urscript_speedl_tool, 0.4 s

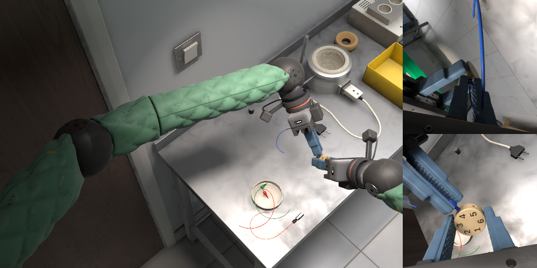R 254 1004 534, -41 70 59, 91 36 21, 39. L 235 980 559, 39 72 -57, 29 49 82, 7. Camera 1190, -5 85 53, 100 6 0

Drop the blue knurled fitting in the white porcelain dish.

speedl(in_tool([0.000, 0.000, 0.000, 0.00, 0.00, 0.00]), a=5) # right
rq_move(187) # right
speedl(in_tool([-0.003, 0.000, -0.006, 0.01, 0.00, -1.36]), a=5) # left
rq_move(254) # left
